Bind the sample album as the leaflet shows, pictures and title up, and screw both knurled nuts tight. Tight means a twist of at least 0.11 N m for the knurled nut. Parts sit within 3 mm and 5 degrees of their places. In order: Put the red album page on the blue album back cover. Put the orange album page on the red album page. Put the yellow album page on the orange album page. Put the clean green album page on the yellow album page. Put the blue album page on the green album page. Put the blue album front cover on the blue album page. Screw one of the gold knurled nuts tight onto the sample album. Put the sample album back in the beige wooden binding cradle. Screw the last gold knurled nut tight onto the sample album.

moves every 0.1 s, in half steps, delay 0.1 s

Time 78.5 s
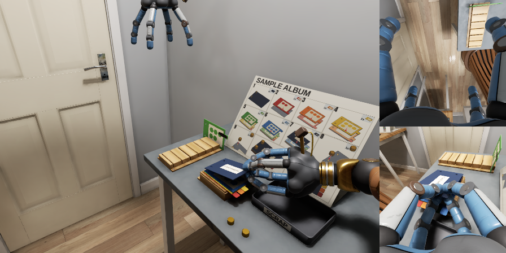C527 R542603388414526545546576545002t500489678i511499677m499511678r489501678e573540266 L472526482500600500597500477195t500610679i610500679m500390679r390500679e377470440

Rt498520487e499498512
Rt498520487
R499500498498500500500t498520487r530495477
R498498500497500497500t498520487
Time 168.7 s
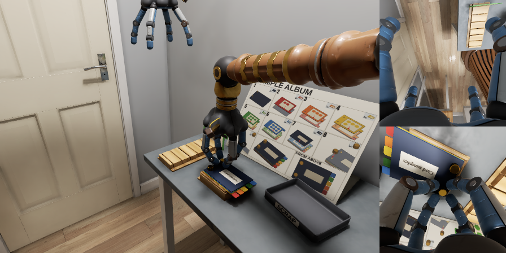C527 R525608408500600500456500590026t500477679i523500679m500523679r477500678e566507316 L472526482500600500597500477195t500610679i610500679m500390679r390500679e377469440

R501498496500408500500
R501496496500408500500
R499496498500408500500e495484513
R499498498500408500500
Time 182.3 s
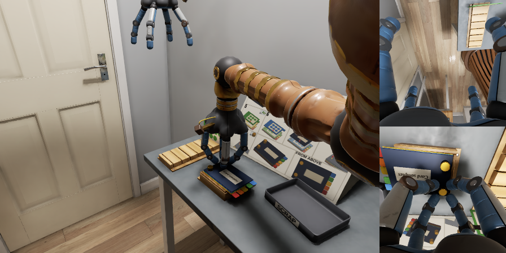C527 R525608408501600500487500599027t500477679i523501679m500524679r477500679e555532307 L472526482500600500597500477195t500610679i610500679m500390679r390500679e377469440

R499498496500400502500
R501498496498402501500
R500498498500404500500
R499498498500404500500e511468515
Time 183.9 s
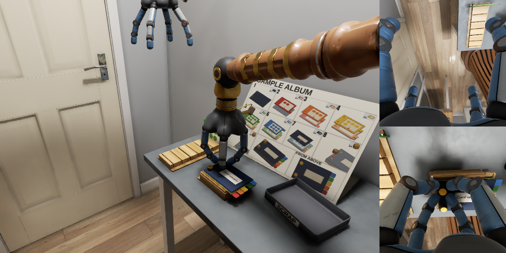C527 R525608408501600500499500400026t500477679i523500679m501522678r476497679e566500319 L472526482500600500597500477195t500610679i610500679m500390679r390500679e377469440

R501498496500438502500t500504500i496500500m499496500e495452523
R501498494500476500500r500505500
R501498494500524500500t500504500i495500500m500496500
R499498496500568500500t500504500i495500500m500496500
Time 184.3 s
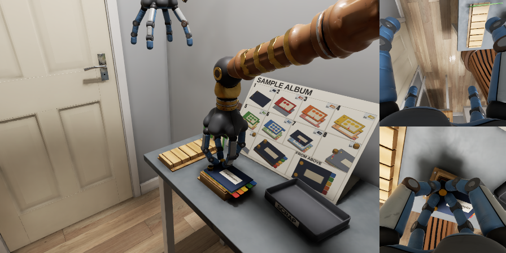C527 R525608408501600500524500403019t500481679i520500679m500519678r477500678e566493322 L472526482500600500597500477195t500610679i610500679m500390679r390500679e377469440

R499498498500592500500t500504500i495500500m500496500e494562480
R498498500500600500500t500499500i495500500m500495500e488606462
R499500496500600500500t500502499i497500498m500497498r502500499e477620458
R499502496500600498500t500505497i492501495m499493496r507500497e472592469
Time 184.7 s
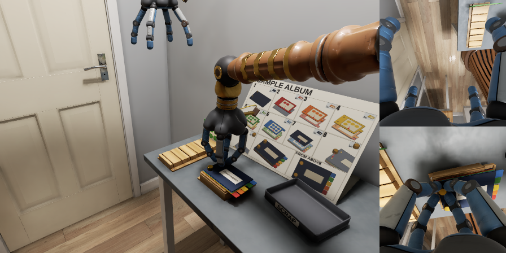C527 R525607408500600499447499415015t500482679i516499680m501516679r477500678e565512314 L472526482500600500597500477195t500610679i610500679m500390679r390500679e377469440

R499502496500598498500t500509495i490501493m499490493r511500495
R499500498500598498500m498489494
R498498500500598498500i493501496
R498498500500596498500
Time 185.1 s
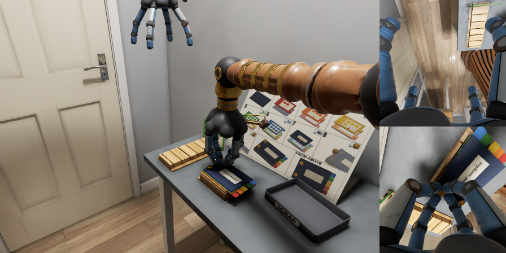C527 R525608408500600499403500475012t500484678i513500677m501515678r481500677e561522311 L472526482500600500597500477195t500610679i610500679m500390679r390500679e377469440

R499498498502596499500e484522498
R500498498502598499500
R500498498500598500500
R500498498500596500500e479522501
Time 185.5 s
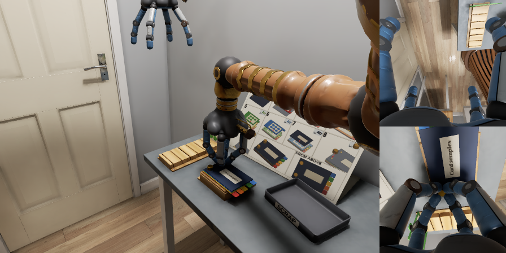C527 R525608408500600500412500548012t500484678i513500677m501516678r481501677e558528308 L472526482500600500597500477195t500610679i610500679m500390679r390500679e377469440

R502498499500596498500m497489494r507499496
R502498499500594498500
R500500498500588500500
R503500497500584498500e485510503
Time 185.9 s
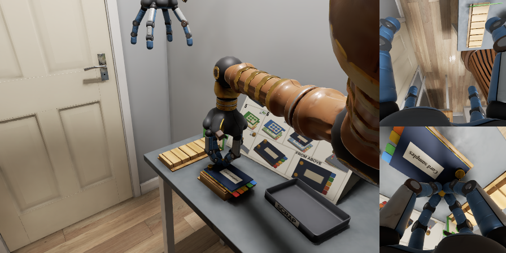C527 R525608408500600499465500594012t500484678i513500677m501516678r481500677e553534307 L472526482500600500597500477195t500610679i610500679m500390679r390500679e377469440

R503498497500590498500i494501497m496489494e489506504
R502498499500598498500
R503500497500600500500
R501500496500600500500e476520498
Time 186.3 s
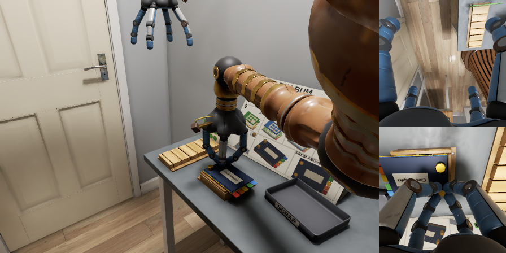C527 R525608408500600500537501593012t500484678i514500677m501516678r481500676e550538306 L472526482500600500597500477195t500610679i610500679m500390679r390500679e377469440

R501498494500602498500
R501498494500602498500
R501500494500602498500m495489494e471520500
R501500494500602498500
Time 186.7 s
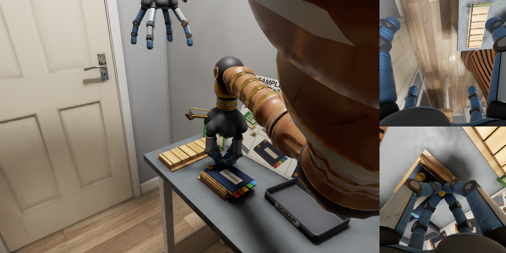C527 R525608408500600500592500539012t500484678i514500677m501516678r481500676e544543305 L472526482500600500597500477195t500610679i610500679m500390679r390500679e377469440

R501500494500602500500
R499500494500602500500e470514503
R499500494500602498500
R497500493500600498500
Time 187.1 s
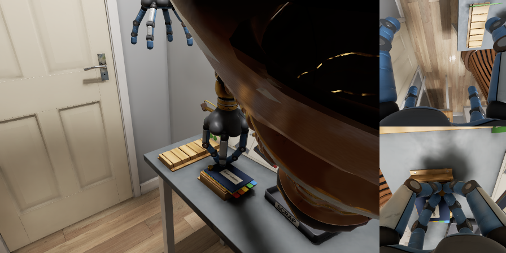C527 R526608408500600500592500462012t500484678i514500677m501515678r481500676e537548304 L472526482500600500597500477195t500610679i610500679m500390679r390500679e377469440

R497500493500588500500
R497500495500550500500
R495500495
Ri495501497m495489493
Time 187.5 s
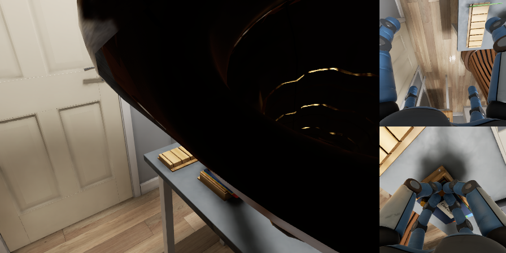C527 R526608408500600500569500427012t500484678i514500677m500515678r481500676e533550304 L472526482500600500597500477195t500610679i610500679m500390679r390500679e377469440

hold
Rt500505498i497500498m496493496r505500498
R495500495498494500500t500501500i499500500m499498500r501500500
R495500495498480500500t500499500i501500500m500501500r499500500e512488509
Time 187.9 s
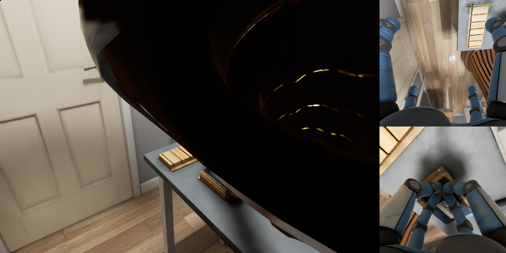C527 R526608408500600500570500428013t500483678i514500677m500516678r481500677e533550304 L472526482500600500597500477195t500610679i610500679m500390679r390500679e377469440

R497500495500442500500t500499500i501500500m500501500r498500500
R497500495500410500500t500498499i501500499m500502499
R497498495500400502500t500498499i502499499m500503500r497500500
R499498498500398502500t500497499r498500500e531474509
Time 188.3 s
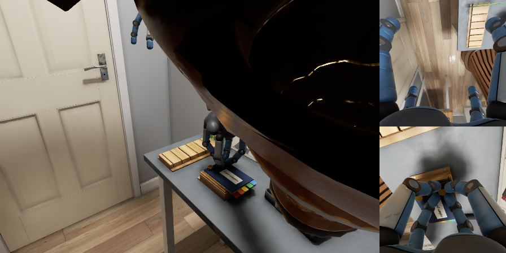C527 R526608408501600500595499469017t500481678i517502678m500518678r479499677e537548304 L472526482500600500597500477195t500610679i610500679m500390679r390500679e377469440

R499498498500398502500t500499500i501498500r501500500
R501498494498400500500t500501499r503500500
R502500490498400500500e531472509
R506500483496398499500t500503498r508502497
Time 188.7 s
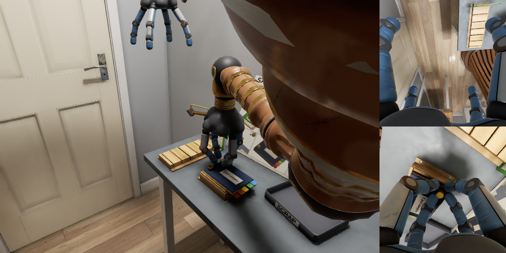C527 R523608410501600502585499552023t500477679i518500677m500519678r471496679e545542306 L471526482500600499597500477195t500610679i610500679m500390679r390500679e376469440

R513502480496396501500t500504498r513504496
R506498493498396501500t500501500r505501499
R500498500498398501500r501500500e525464518
R498498501498398500500t500499501i498500499
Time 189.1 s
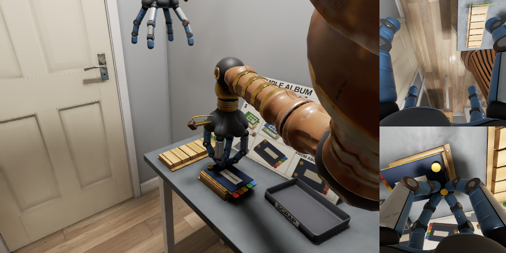C527 R526608407500600500523500597020t500480677i520501678m500520678r483500676e551537306 L472526481499600500597500477195t500610679i610500679m500390679r390500679e377469440

R498498500500398500500r499500500
R499498496500400502500i498499499e520468513
R501498496500400502500
R501498496500398500500
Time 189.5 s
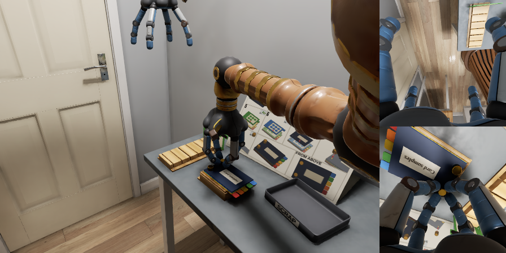C527 R525608408500600500447500585021t500480678i518500677m500520678r481500676e556530308 L472526482500600500597500477195t500610679i610500679m500390679r390500679e377469440

R499498498500400500500e515468516
R499496498500402500500
R500496498500404502500
R499498498500404502500
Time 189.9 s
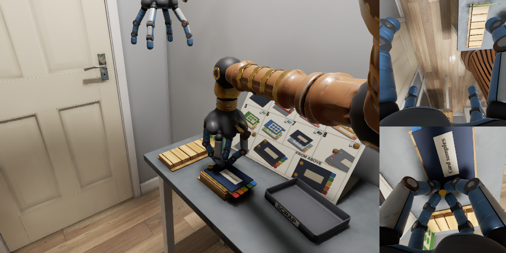C527 R525608408500600500403500524021t500480678i518500677m500520678r481500676e560524310 L472526482500600500597500477195t500610679i610500679m500390679r390500679e377469440

R499498498500404500500e509470516
R501498496500404500500
R500496498500404500500i500501500
R500498498500406500500e505472513
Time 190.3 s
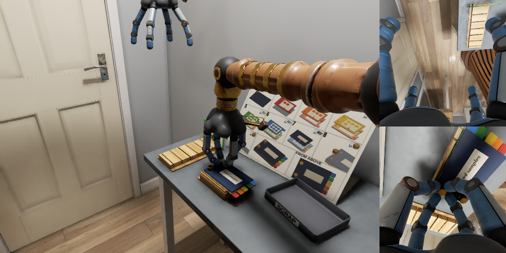C527 R525608408501600500412500452021t500480678i518500677m500520678r482500676e563519312 L472526482500600500597500477195t500610679i610500679m500390679r390500679e377469440

R499498498500406500500
R499496498500404502500i500499500e505468515
R499496496500404502500e506462518
R499498498500404500500e506442526
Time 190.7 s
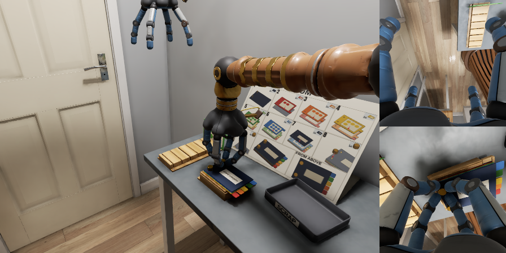C527 R525608408500600500468500405021t500479678i518500677m500520678r482500676e565511315 L472526482500600500597500477195t500610679i610500679m500390679r390500679e377469440

R499498498500404500500i501500500m500501500e506412538
R500496498500416502500t500502501i503500502m500498501r499500503e499412541
R502496499500450502500t500504501i502500501m500497501r500500503
R501496496500492502500i502500501r501500502
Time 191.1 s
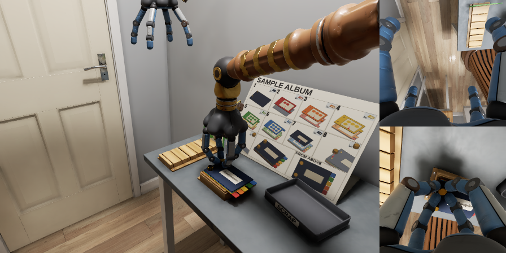C527 R525608408501600500526500403018t500481679i520500679m500519679r480500679e566495321 L472526482500600500597500477195t500610679i610500679m500390679r390500679e377469440

R501498494500544500500t500505500m500495500r505500500e496536489
R499500496502580500500t500501500m500499500r506500500e494578474
R499500498502592500500m500500499r506500499e485596468
R501500496500596500500t500500499r504500499
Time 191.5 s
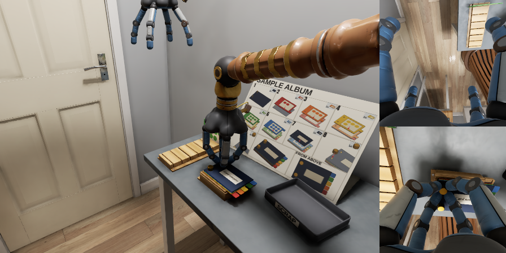C527 R525607408500600500478500403015t500482680i521500679m501517679r485500680e566508315 L472526482500600500597500477195t500610679i610500679m500390679r390500679e377469440

R501502496500596498500t500506497i495500498m499493497r505500497
R503502497500598498500t500510495i491500495m499489495r509499494
R501500496500598498500t500511495i488500494m500486494r512498493
R501500494498598500500i491500495r512498493e486522499
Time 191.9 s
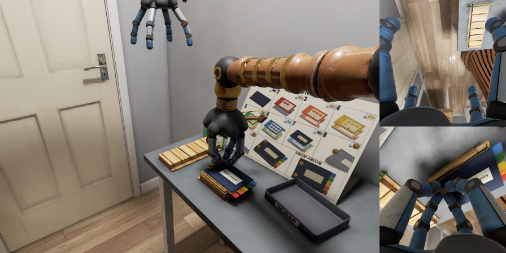C527 R525608408500600500423500436013t500484679i518500677m500516679r486501679e564514313 L471526482500600500597500477195t500610679i610500679m500390679r390500679e377469440

R501500494500598500500
R501500494500598498500m501487493
R499500494498598500500e484522496
R499500494500598500500
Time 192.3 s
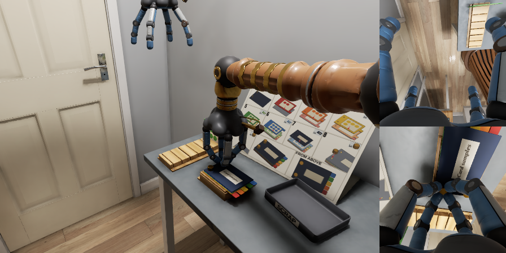C527 R525608408500600500401500516012t500484679i518500677m500515679r486501679e562521311 L472526482500600500597500477195t500610679i610500679m500390679r390500679e377469440

R499500494500598500500
R499500494500598500500
R497500493498598500500e480522499
R497500493500596500500
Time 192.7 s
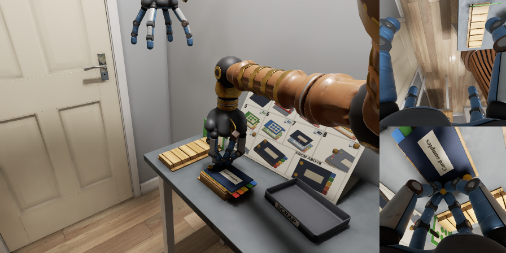C527 R526608408500600500439500579012t500484679i518501677m500516679r486501679e559527309 L472526482500600500597500477195t500610679i610500679m500390679r390500679e377469440

R497500495500596500500i492499496m501486492r511497494
R495500495500598500500e475524500
R495500495500598500500
R495500495500598500500
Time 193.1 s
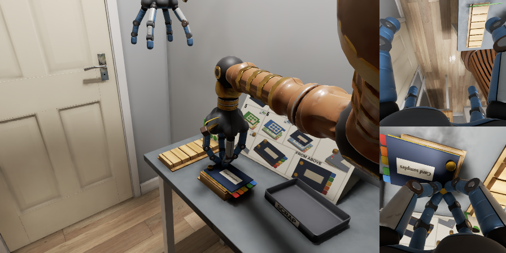C527 R526608408500600500509500600012t500484679i518500677m500515679r486500678e554533307 L472526482500600500597500477195t500610679i610500679m500390679r390500679e377469440

R495500495500600500500e473524500
R495500497500602498500
R495500497500602498500m502486492r509498495
R497500497502602500500e471524500
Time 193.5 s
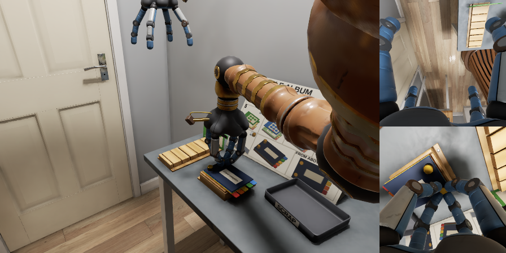C527 R526608408500600499577500564012t500484679i519500678m500515679r487500678e549539306 L472526482500600500597500477195t500610679i610500679m500390679r390500679e377469440

R497500497502602500500
R497500497500602498500
R498502500500602498500e470518503
R498502500500602498500
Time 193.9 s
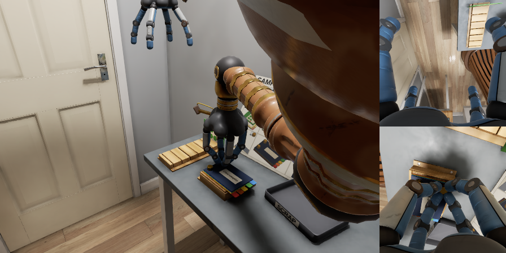C527 R525608408500600499600500491012t500484679i519500678m500515679r487500678e543544305 L472526482500600500597500477195t500610679i610500679m500390679r390500679e377469440

R500502498500604498500
R500502498502602499500m501485491e471516501
R500502498500572498500
R502500499500530498500
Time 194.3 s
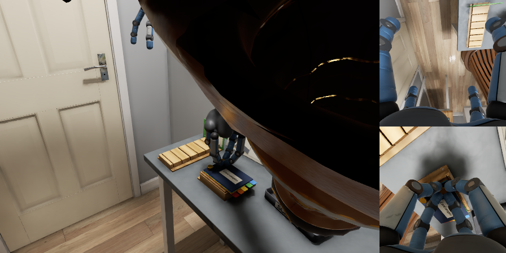C527 R525608408499600499571500429011t500484680i519500678m500515678r487500678e537548304 L472526482500600500597500477195t500610679i610500679m500390679r390500679e377469440

R502500499
hold
Rt500509495i492501496m502487493r507498496
R502500499500496498500t500504498i496500498m501494497r503499498
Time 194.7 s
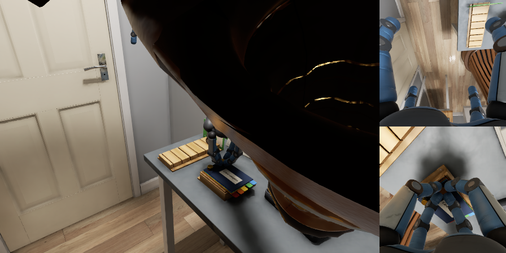C527 R525608408500600500569500427012t500483680i519500678m500515678r487500678e537548304 L472526482500600500597500477195t500610679i610500679m500390679r390500679e377469440

Rt500499500i501500500m500501500r500501500
R502488499500494500500r499500500
R500472498500492500500t500499500i502500500m500502500r499500500
R500472498500466500500t500499500i502500500m500502500r498500500
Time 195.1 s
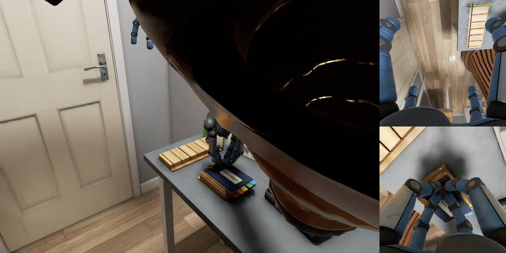C527 R525605408500600500572499430015t500482680i520500678m500516678r485500679e537547304 L472526482500600500597500477195t500610679i610500679m500390679r390500679e377469440

R499484498500428500500t500495499i505500500m500505500r494500500
R500494498500408500500i505500501m500506500r493500500e531474509
R501498496500402500500t500501499i501500501m500499500r500501500
R501498496500402502500t500506499i497500501m500496500r504500500
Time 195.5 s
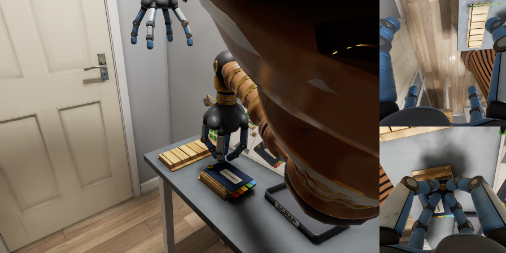C527 R525604408501600500599499488023t500478679i524500678m500521678r480500679e543544305 L472526482500600500597500477195t500610679i610500679m500390679r390500679e377469440

R499500498500404502500m500496500r504500500e526472510
R500498498500404502500t500505500i495500500m500495500r505500500
R500498498500404502500t500504500i495500500m500496500r505500500
R499498498500402500500t500504500i495500500m500495500r505500500e526470512
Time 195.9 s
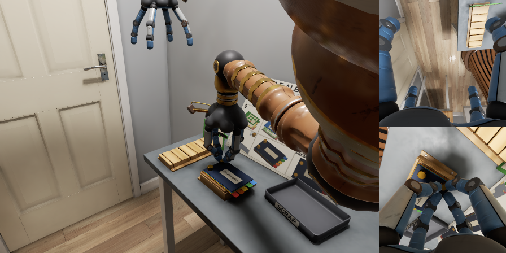C527 R525604408500600500581500559010t500485679i519500679m500515679r485500679e549539306 L472526482500600500597500477195t500610679i610500679m500390679r390500679e377469440

R500496498500402500500t500505500i495500500m500495500r505500500
R501496496500404502500t500504500i494500500m500495500r505500500
R499498496500404502500t500505500i494500500m500494500r506500500e520470513
R501498496500402500500t500506500i494500500m500494499r506500499
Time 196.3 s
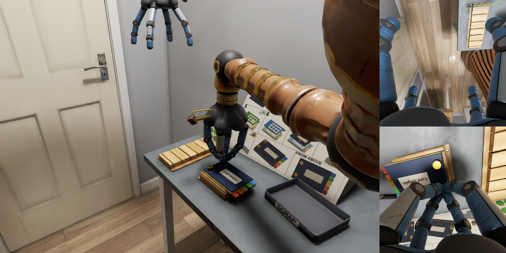C527 R525604408500600500519500598004t500488680i514500680m500512681r488500681e555533307 L472526482500600500597500477195t500610679i610500679m500390679r390500679e377469440

R500496498500402500500t500506499i493500499r506500498
R499498498498404501500t500505498i495500498m500493497r507500497e515468516
R499498498498404501500t500510494i487500493m500486492r514500492
R500496498500404500500t500515491i480500488m500478487r522499487
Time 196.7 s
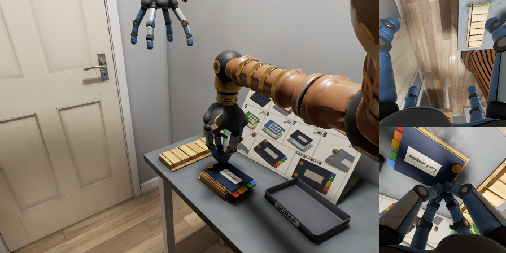C527 R525604408500600499446501584001t500490681i512500681m501511681r489501681e559526309 L472526482500600500597500477195t500610679i610500679m500390679r390500679e377469440

R500498498500404500500t500524484i467500476m499465475r535499475e512470511
R501506496500432500500t500526482i464500473m499462472r538499471
R501516496500474502500
R499526496500504502500
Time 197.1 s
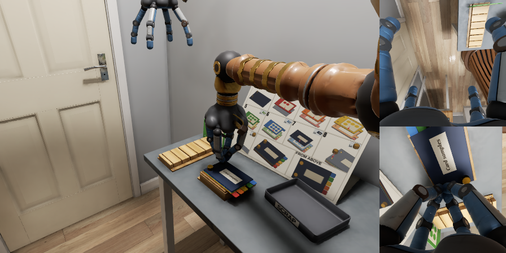C527 R525605408500600500413500549000t500492680i511500680m501508680r490500681e561522310 L472526482500600500597500477195t500610679i610500679m500390679r390500679e377469440

R499538496500520500500m499462474r542500474
R499540494500548500500m499465474r538500472
R502540492498578500500e476530498
R500542492496594499500r537500470e473532500
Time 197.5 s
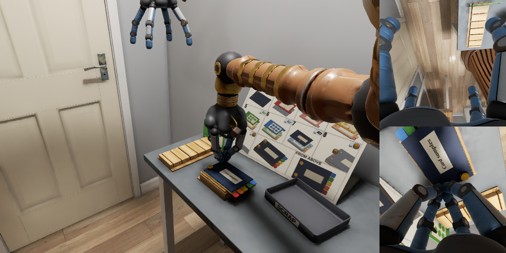C527 R525605408500600502434499576000t500491680i511498680m502506679r491499681e559525309 L471526481500600500597500477195t500610679i610500679m500390679r390500679e377469440

R500542492496598499500e470538497
R500540492496598501500r537501471e468540495
R500540490496598501500e466538494
R500540490498598500500e466536494
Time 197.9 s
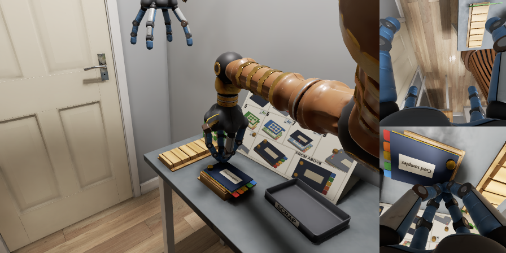C527 R525605409500600501502499600000t500490680i511497680m501506679r490499681e555531308 L472526481500600500597500477195t500610679i610500679m500390679r390500679e377469441

R498540489498600500500e466536494
R498540491498600501500e464536496
R498540491498598501500e464536496
R498540491498598501500e464534496
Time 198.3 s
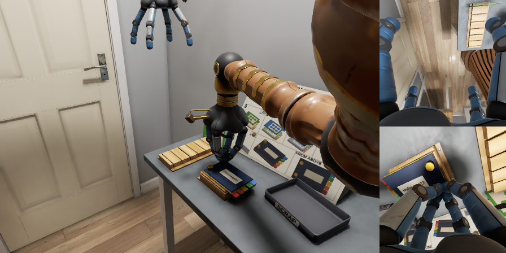C527 R526605409501600501569498572000t500490680i511497680m501506679r490499681e550537307 L472526481500600500597500477195t500610679i610500679m500390679r390500679e378469441

R498540491498598501500e464532496
R498540491500598502500e463532493
R496540491500598502500e463532491
R496540493500600502500m499465476r541501474e463532493
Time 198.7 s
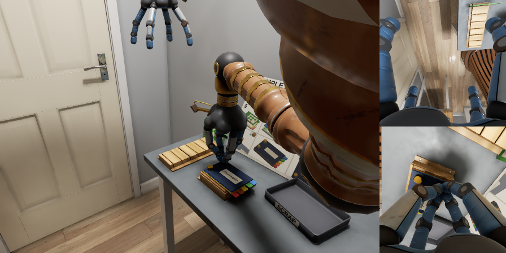C527 R526605408501600500600499507000t500490680i511497680m501506679r490499681e545542306 L472526481500600500597500477195t500610679i610500679m500390679r390500679e378469441

R496540493500600502500r542501474e463532493
R496540493500598500500e463530491
R496542493500598500500m498464474r541499472e463528491
R496544493500570500500r541499471
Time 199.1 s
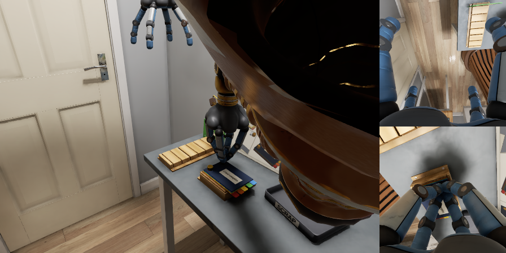C527 R526605408500600499578499438000t500491680i512497680m503506680r492501683e539546306 L472526481500600500597500477195t500610679i610500679m500390679r390500679e378469441

R496544493502530500500
Ri463503473
hold
hold
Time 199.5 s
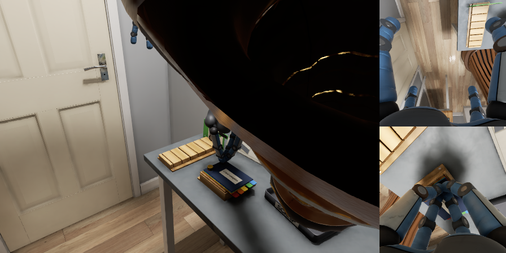C527 R526605408500600500570500429000t500491680i512497680m503506680r492501683e538546305 L472526481500600500597500477195t500610679i610500679m500390679r390500679e378469441

R495544495500504500500
hold
hold
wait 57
R495518495502500500500
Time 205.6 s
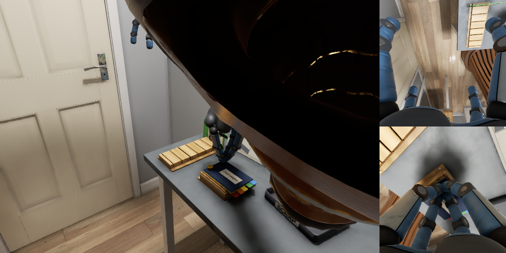C527 R526605408500600499570499429000t500491680i512497680m503506680r492501683e537546306 L472525481500600500597500477195t500610679i610500679m500390679r390500679e378469441

R495498495502496500500i464503473m497464474r540499472
R495492495502494500500t500517488i474503481m497475482r529499480
R495490495502494499500t500498497i495503493m497501496r506499492
R497490493500494498500t500489499i510503499m497516500r496500493
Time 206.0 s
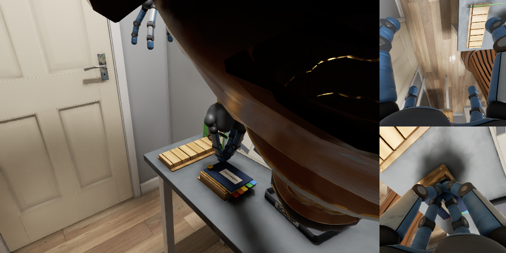C527 R525603408500600500573500432000t500489680i513497679m502507680r490500682e538547305 L472526482500600499597500477195t500610679i610500679m500390679r390500679e377469440

R499492494500494500500t500487501i510503499m498519502r486500499
Rt500490501m498513501r487500500
Rt500496500m500505499r490500501
hold
